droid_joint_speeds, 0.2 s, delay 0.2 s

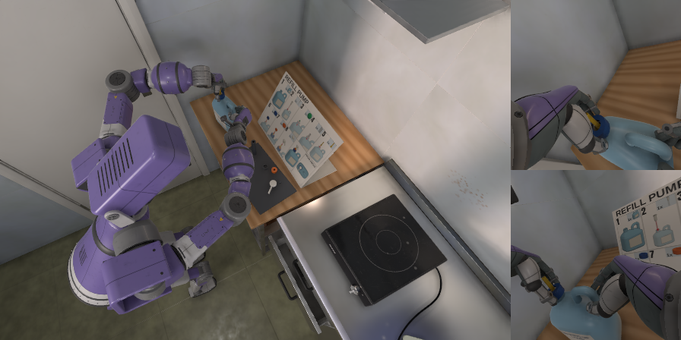R joints 102 -12 -82 58 -135 25 -84, 563 352 949, -14 86 -50, 99 17 1, 22, tips 15 28 125, 21 65 126, 4 65 125, -12 66 122. L joints 142 71 -111 97 60 -82 82, 545 458 974, 0 -1 -100, -59 -81 0, 48, tips 15 -15 124, 24 -78 125, 6 -79 126, -10 -40 66. Torso joints 374. Base. Camera 321 -403 1870, 18 43 -88, 88 -47 -5

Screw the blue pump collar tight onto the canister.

[0.00, -0.01, 0.00, -0.01, 0.01, -0.01, -0.01, 0.77, 0.000, 0.000, 0.000, 0.000, 0.000, 0.000, 0.000, 0.000, 0.000, 0.000, 0.000, 0.000, -0.32, -0.66, 0.16, -1.07, 0.52, -0.83, 1.31, 0.49, 0.000, 0.000, 0.000, 0.000, 0.000, 0.000, 0.000, 0.000, 0.000, 0.000, 0.000, 0.000, 0.001, 0.000, 0.000, 0.00]
